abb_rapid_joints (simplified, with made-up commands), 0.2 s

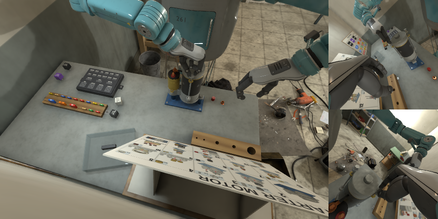R joints 108 21 -94 96 118 -49 -28, 436 59 251, -1 11 -99, -8 99 11, 0, tips 11 37 124, 16 56 125, 7 45 63. L joints 105 60 -87 95 119 -71 -44, 495 249 262, 0 0 -100, -24 97 0, 36, tips 15 -21 124, 24 -72 125, 6 -72 125. Torso joints 291. Base. Camera 847 83 668, -49 -16 -85, -26 97 -4
T_ROB_R: MoveAbsJ [107.5,21.4,-94.0,95.7,117.7,-49.0,-27.9], v10, fine, tool0;
T_ROB_R: g_MoveTo 0.0;
T_ROB_R: Set_thumb [10.5,36.8,123.5];
T_ROB_R: Set_index [16.4,56.4,125.2];
T_ROB_R: Set_middle [6.6,45.2,62.7];
T_ROB_L: MoveAbsJ [105.4,60.2,-87.3,94.8,119.0,-71.0,-43.5], v10, fine, tool0;
T_ROB_L: g_MoveTo 36.2;
T_ROB_L: Set_thumb [15.4,-21.1,124.1];
T_ROB_L: Set_index [23.6,-72.5,125.5];
T_ROB_L: Set_middle [6.5,-72.0,125.4];
Set_torso [290.7];
Set_base [0.0,0.0,0.0];

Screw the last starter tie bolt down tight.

T_ROB_R: MoveAbsJ [107.5,21.3,-94.0,95.4,117.7,-49.1,-28.1], v10, fine, tool0;
T_ROB_R: g_MoveTo 0.3;
T_ROB_R: Set_thumb [10.5,35.8,123.5];
T_ROB_R: Set_index [16.4,57.4,125.2];
T_ROB_R: Set_middle [6.6,45.0,63.0];
T_ROB_L: MoveAbsJ [105.4,60.1,-87.3,94.6,119.0,-71.0,-43.6], v10, fine, tool0;
T_ROB_L: g_MoveTo 36.4;
T_ROB_L: Set_thumb [15.6,-20.8,124.1];
T_ROB_L: Set_index [23.4,-72.4,125.5];
T_ROB_L: Set_middle [6.5,-72.2,125.4];
